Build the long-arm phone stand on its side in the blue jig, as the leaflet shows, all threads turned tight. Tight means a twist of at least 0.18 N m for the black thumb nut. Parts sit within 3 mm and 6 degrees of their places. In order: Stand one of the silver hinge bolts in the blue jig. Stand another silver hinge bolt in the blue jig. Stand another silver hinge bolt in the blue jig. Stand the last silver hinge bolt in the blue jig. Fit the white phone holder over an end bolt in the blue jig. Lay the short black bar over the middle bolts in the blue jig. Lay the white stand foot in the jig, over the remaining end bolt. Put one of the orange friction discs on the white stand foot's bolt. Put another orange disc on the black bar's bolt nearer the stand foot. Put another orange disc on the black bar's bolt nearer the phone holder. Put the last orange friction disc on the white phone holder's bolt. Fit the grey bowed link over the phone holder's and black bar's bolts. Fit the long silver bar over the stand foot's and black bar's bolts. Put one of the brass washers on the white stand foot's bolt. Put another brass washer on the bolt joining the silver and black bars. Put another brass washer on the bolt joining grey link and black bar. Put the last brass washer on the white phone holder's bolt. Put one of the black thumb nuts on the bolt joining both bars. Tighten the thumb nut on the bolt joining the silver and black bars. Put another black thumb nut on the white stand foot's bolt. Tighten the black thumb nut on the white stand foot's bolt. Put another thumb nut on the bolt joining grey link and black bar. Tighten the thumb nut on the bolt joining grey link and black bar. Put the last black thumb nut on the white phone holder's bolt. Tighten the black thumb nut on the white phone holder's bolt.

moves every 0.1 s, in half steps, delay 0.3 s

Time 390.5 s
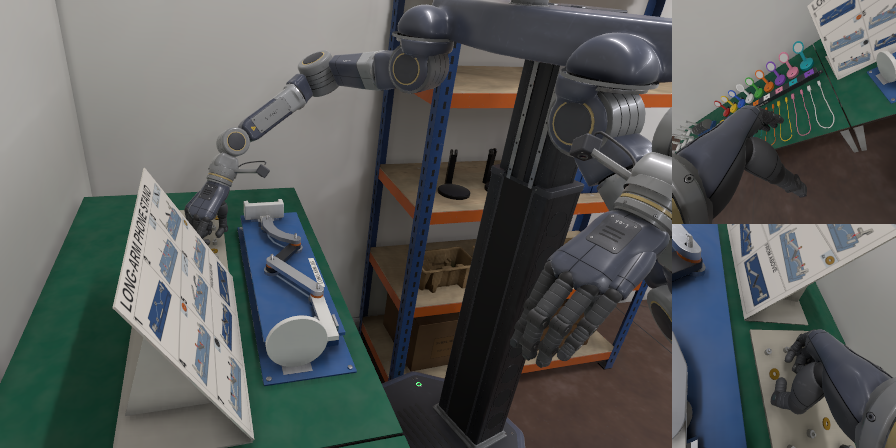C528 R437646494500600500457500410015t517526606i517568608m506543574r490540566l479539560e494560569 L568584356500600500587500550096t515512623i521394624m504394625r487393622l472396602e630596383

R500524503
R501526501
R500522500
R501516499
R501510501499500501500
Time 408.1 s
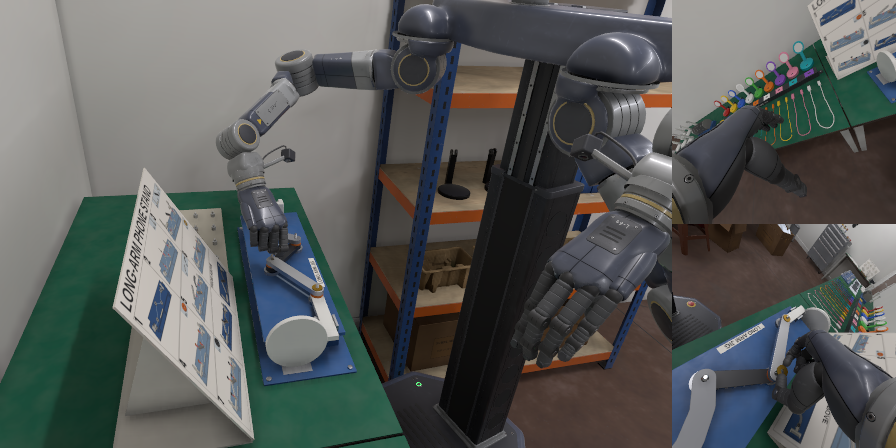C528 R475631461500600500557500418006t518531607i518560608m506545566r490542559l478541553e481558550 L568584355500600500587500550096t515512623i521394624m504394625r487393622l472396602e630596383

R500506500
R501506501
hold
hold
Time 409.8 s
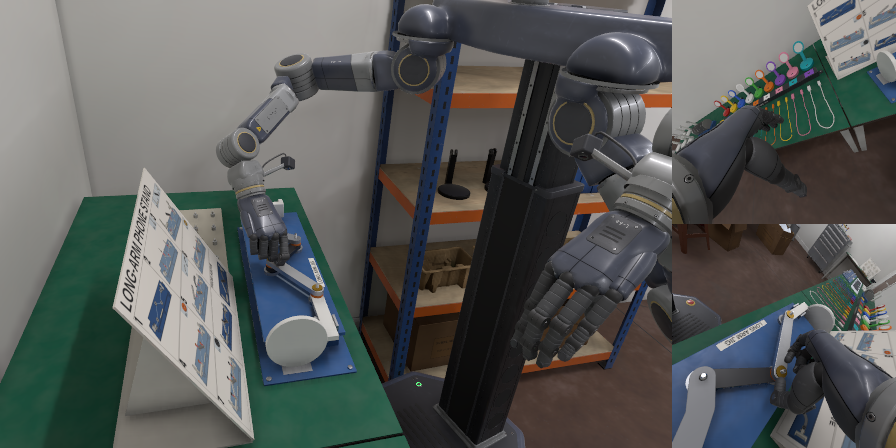C528 R475635460500600501557501418015t518526606i517568608m506544571r490542562l479539556e481560549 L568584355500600500587500550096t515512623i521394624m504394625r487393622l472396602e630596383

Rr500500502l500500502
Rr500499501
Rr500499501l501500501
Rr500499501l501500501
R500500503
Rr500499501
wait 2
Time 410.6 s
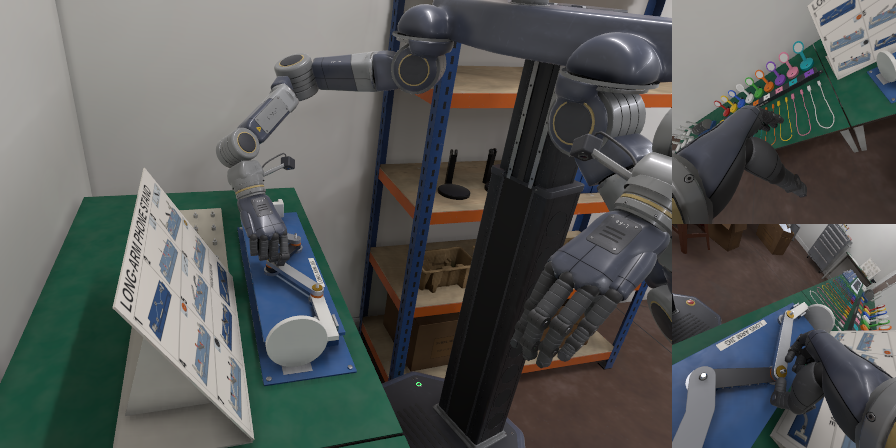C528 R475635460500600500557501418015t518526606i517568607m506544574r490541565l479539559e481560549 L568584355500600500587500550096t515512623i521394624m504394625r487393622l472396602e630596383

R499482504500504500500
R492464509500508500500
R474462525499516501500
R454468542500526500500e519488541
R442476553499532499500
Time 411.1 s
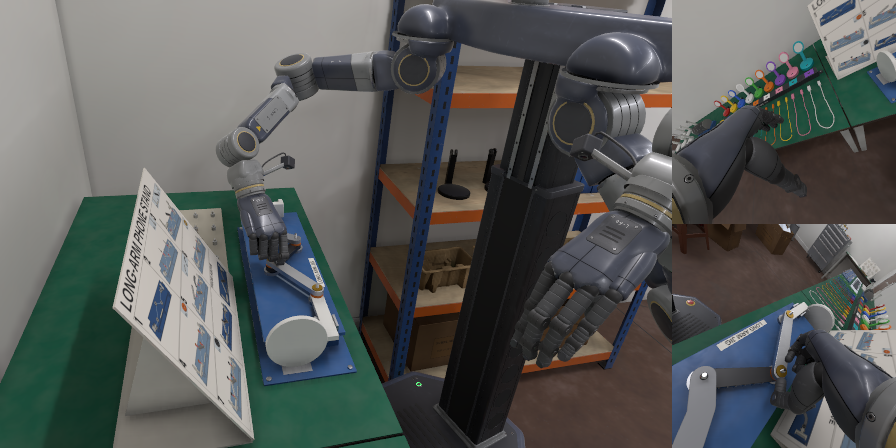C528 R474632461500600501555501417015t518526606i517568607m506544574r490540566l479539559e481557551 L568584355500600500587500550096t515512623i521394624m504394625r487393622l472396602e630596383

R435484557500532500500
R432492560500534500500
R434496559500534500500
R434500559500532500500
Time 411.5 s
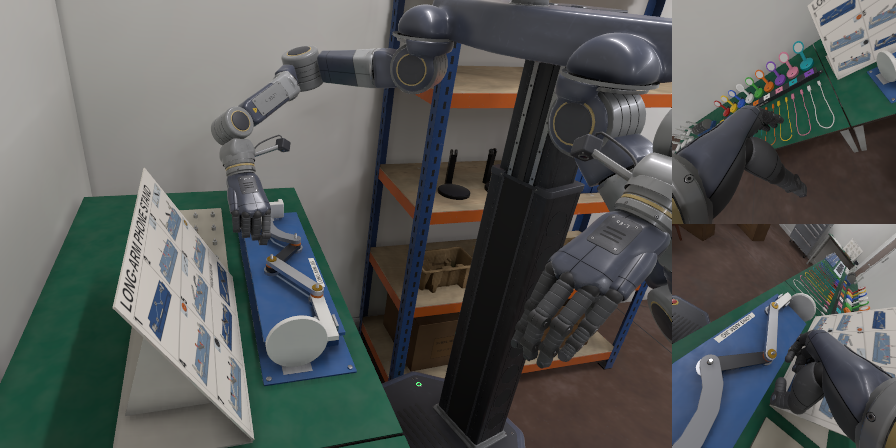C528 R463626470500600500537500407015t518526606i517568607m506544574r490540566l479539559e486555560 L568584356500600500587500550096t515512623i521394624m504394625r487393622l472396602e630596383

R432502557500532500500
R432506557500534500500
R435510557501534501500
R435514557501532501500
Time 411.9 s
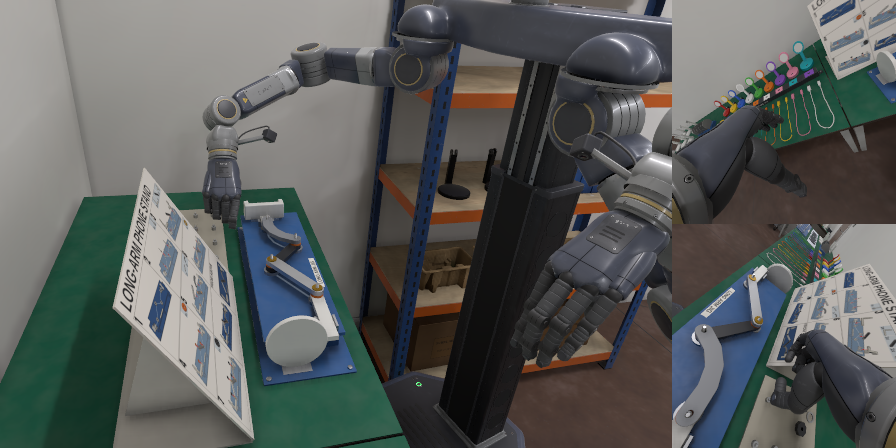C528 R448625483500600500512500401015t518526606i517568607m506544574r490540566l479539559e490555566 L568584356500600500587500550096t515512623i521394624m504394625r487393622l472396602e630596383

R435518557500532500500
R436522556500534500500
R438524554501534501500
R439530553501532501500
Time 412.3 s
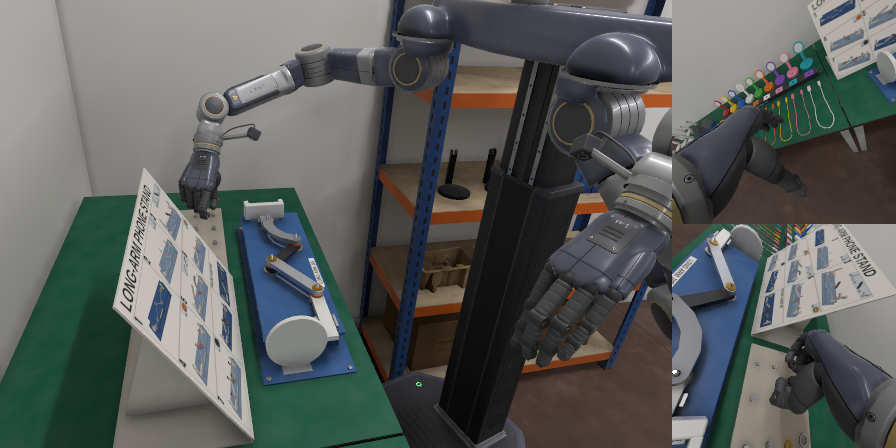C528 R434628495500600500490500401015t518526606i517568607m506544574r490540566l479539559e491555567 L568584356500600500587500550096t515512623i521394624m504394625r487393622l472396602e630596383

R442538553500532503500
R447542547500532503500
R457544539501528501500
R470540527500522500500
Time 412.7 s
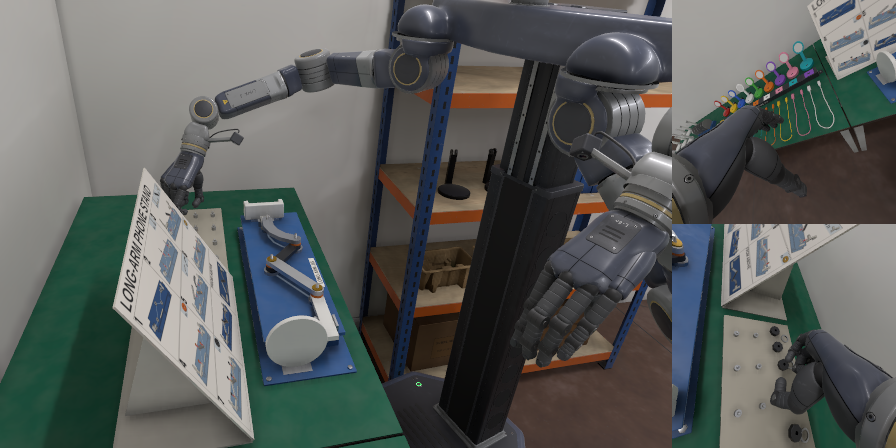C528 R420634507501600500465501406015t518526606i517568607m506544574r490540566l479539559e491559566 L568584356500600500587500550096t515512623i521394624m504394625r487393622l472396602e630596383

R481532518500516500500
R492518509501508501500
hold
hold
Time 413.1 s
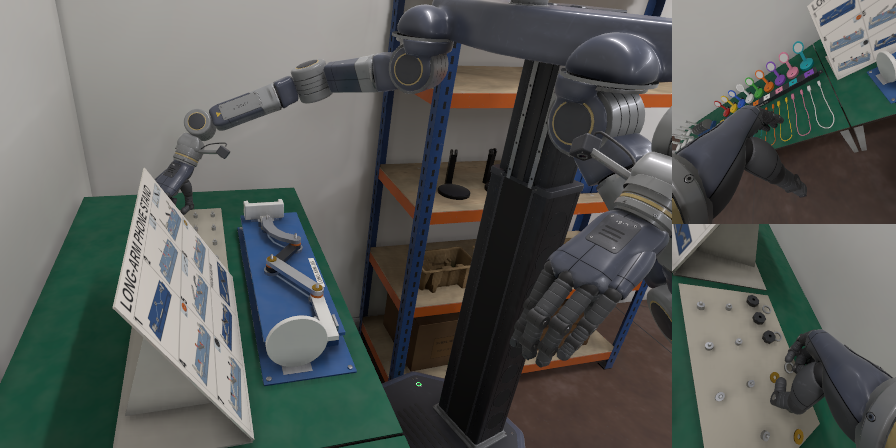C528 R409644516501600500444500417015t518526606i517568607m506544574r490540566l479539559e489566561 L567584356500600500587500550096t515512623i521394624m504394625r487393622l472396602e630596383

hold
hold
hold
R501498499
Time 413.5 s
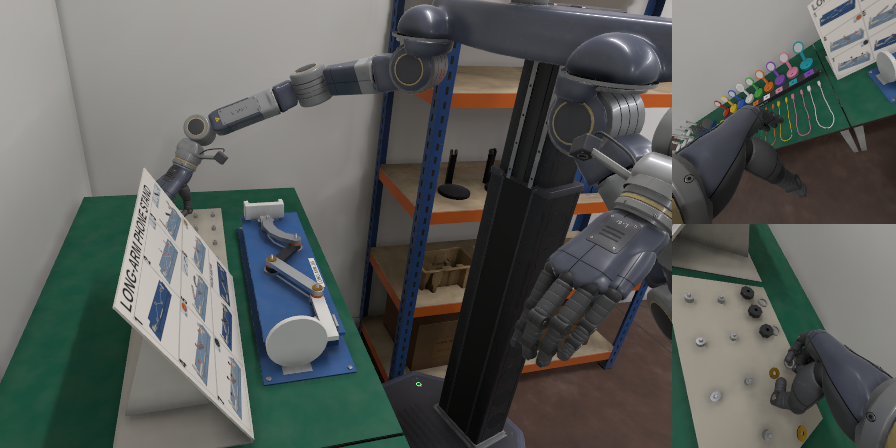C528 R408646516500600500443500418015t518526606i517568607m506544574r490540566l479539559e489566561 L568584356500600500587500550096t515512623i521394624m504394625r487393622l472396602e630596383

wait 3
R503510500499502501500
R503520500
R503524500
R500522500
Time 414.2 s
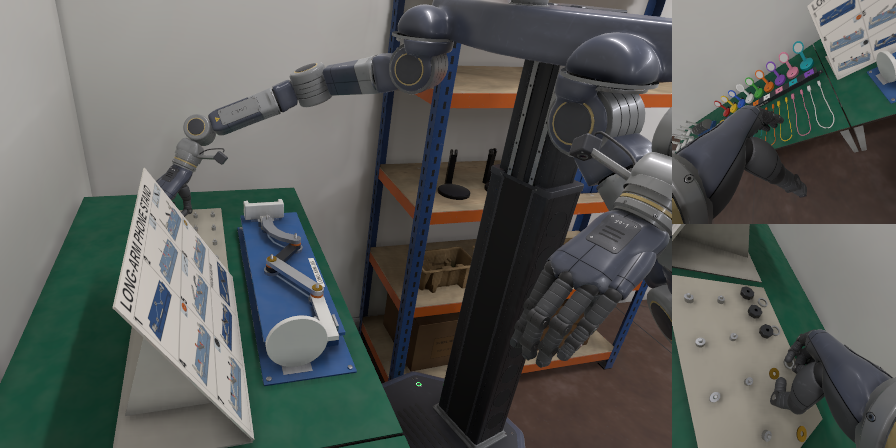C528 R408647516500600500442500418015t518526606i517568607m506544574r490540566l479539559e489567561 L568584356500600500587500550096t515512623i521394624m504394625r487393622l472396602e630596383

R501518501
R503510500
R503504500
R503502500
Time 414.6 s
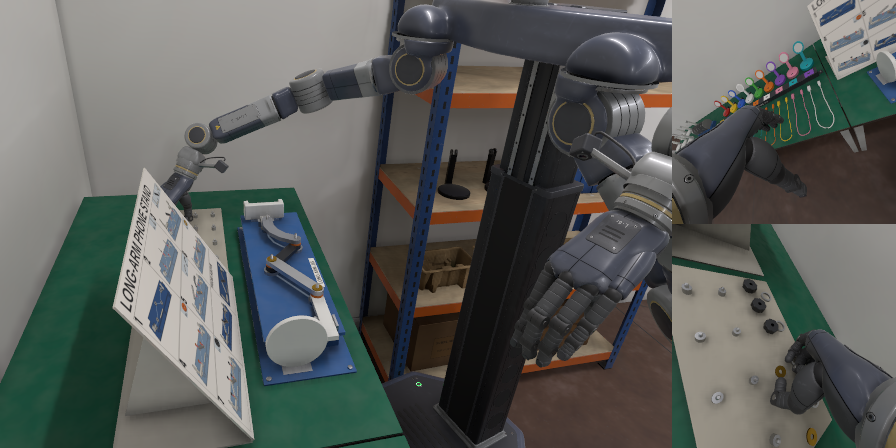C528 R408652516500600500442500419015t518526606i517568607m506544574r490540566l479539559e489570559 L567584356500600500587500550096t515512623i521394624m504394625r487393622l472396602e630596383

hold
R500500500
Rt500504500i500496500
Rt500505500
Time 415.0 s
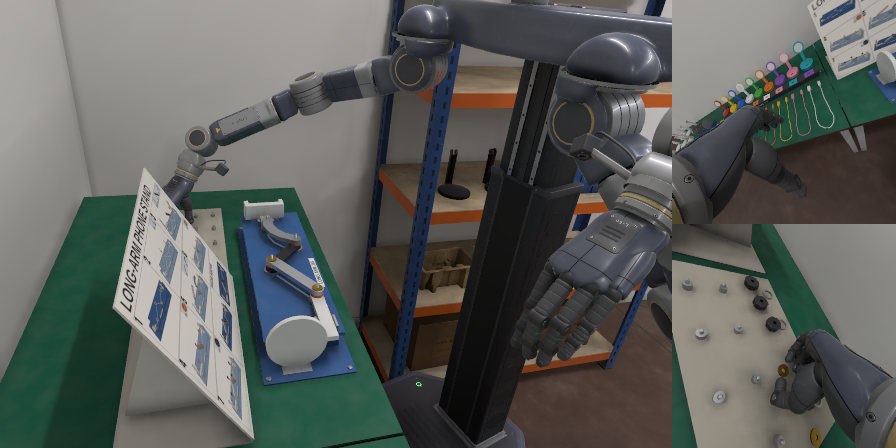C528 R409653516500600500442500419015t518526606i517568607m506544574r490540566l479539559e489571558 L568584356500600500587500550096t515512623i521394624m504394625r487393622l472396602e630596383

Ri501496500
Ri501496500
Ri501496500
Rt500502500i500496500
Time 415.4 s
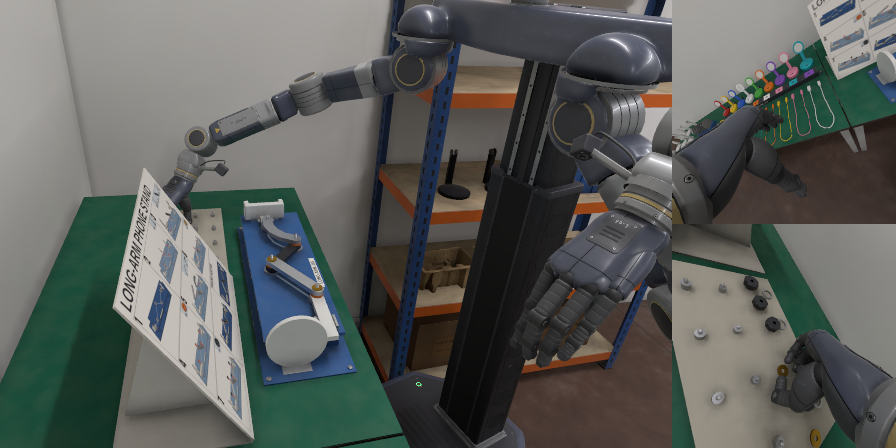C528 R408653516500600500442500419010t518529606i518565607m506544574r490540566l479539559e489571558 L568584356500600500587500550096t515512623i521394624m504394625r487393622l472396602e630596383

Rt500503500i500496501
Rt500500499i499500500
Rt500502499i500498499m500500498r500500498l500500498
Rm500500497r500500497
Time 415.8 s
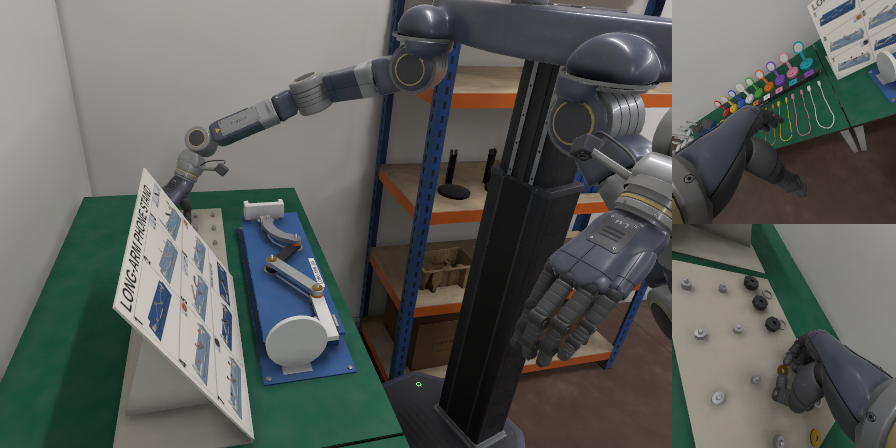C528 R408653516500600500442500419006t517531607i518561608m506544574r490540566l479539559e489571558 L568584356500600500587500550096t515512623i521394624m504394625r487393622l472396602e630596383

Rt501503499i501497499m500500497l500500497
Rm500500497r500500497
R503500500m500500497r500500497l500500498
Rm500500497l500501498
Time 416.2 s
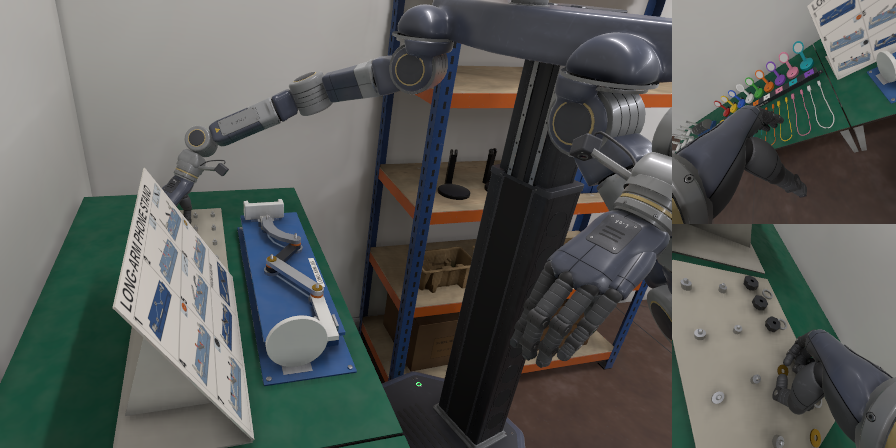C528 R408653516500600500442500419006t517531607i518561608m506544571r490540563l479540557e489571558 L568584356500600500587500550096t515512623i521394624m504394625r487393622l472396602e630596383

hold
Rm500500498r500501498l500501498
R503494500
R503490500
R501484501t500503499i500496499r499501499
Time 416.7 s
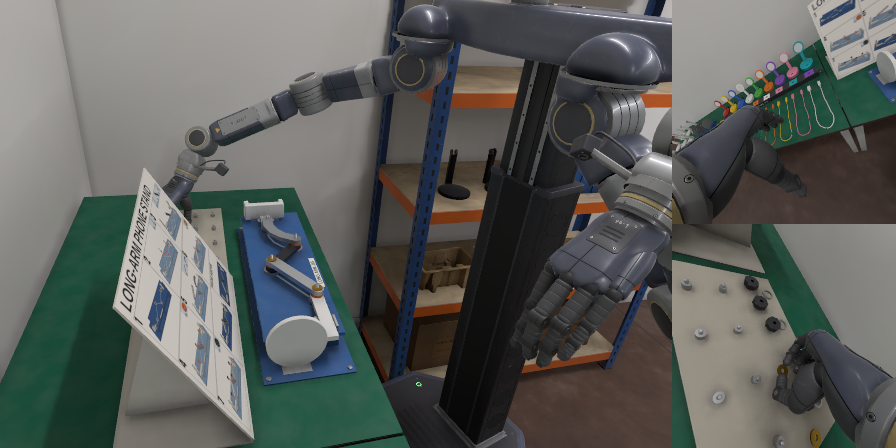C528 R408653516500600500442500419006t518531607i519561608m507544567r490540560l478541554e489571558 L568584356500600500587500550096t515512623i521394624m504394625r487393622l472396602e630596383

R501480501
R501474501500496500500
R506466500499492499500t500503498
R517454493499484499500
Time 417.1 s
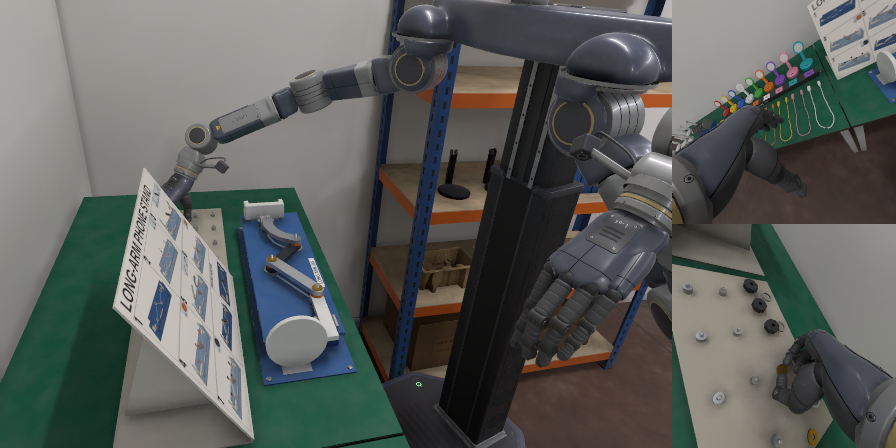C528 R409651516500600500442500419006t518532607i518561608m507544566r490541559l478541553e489570559 L567584356500600500587500550096t515512623i521394624m504394625r487393622l472396602e630596383

R529444489500476500500
R549444482500470500500
R564448474500468500500
R572458471500466500500
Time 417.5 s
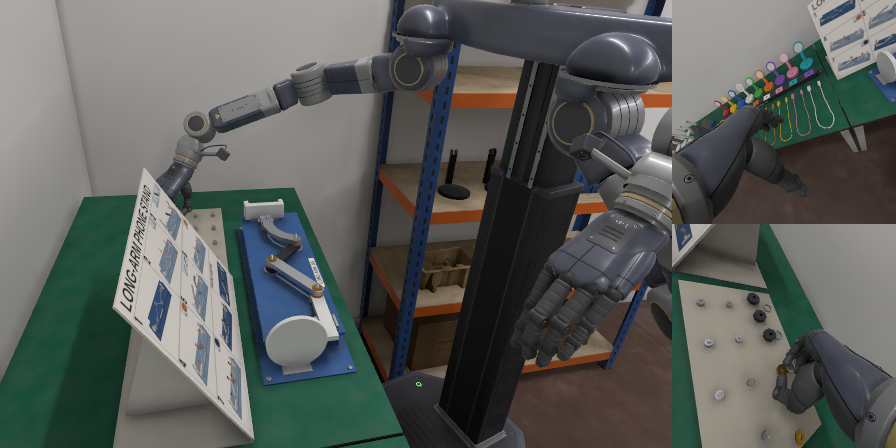C528 R411642515500600500450500414005t518532607i518561608m507544566r490542559l478541553e490566562 L567584356500600500587500550096t515512623i521394624m504394625r487393622l472396602e630596383

R578466470500466500500
R580474467499466499500
R580478467499466499500e517496518
R580484467500466500500
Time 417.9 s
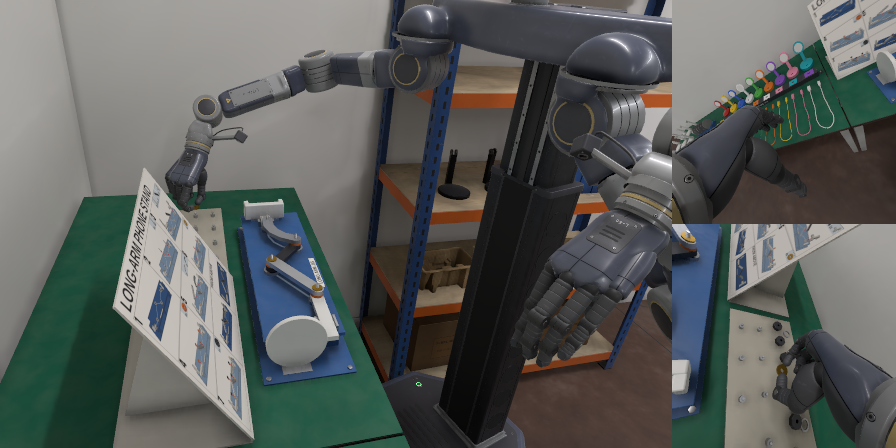C528 R425632509499600500473500404005t518532607i518561608m507544566r490542559l478541553e493559569 L568584356500600500587500550096t515512623i521394624m504394625r487393622l472396602e630596383

R582486466501466499500
R582490466501466499500
R582492466499468499500
R583494467499468499500
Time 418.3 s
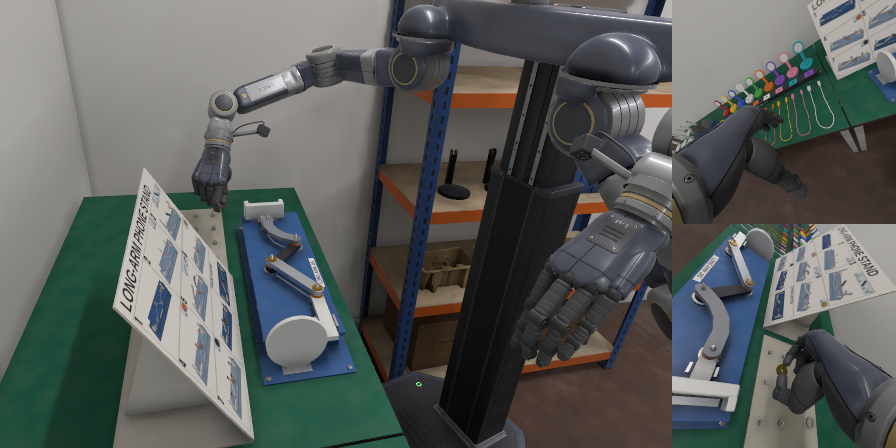C528 R443628502499600500499500400005t518532607i518561608m507544566r490542559l478541553e498556574 L568584356500600500587500550096t515512623i521394624m504394625r487393622l472396602e630596383

R583498467500466500500
R583500467500466500500
R580502467499466499500
R576506469499468499500
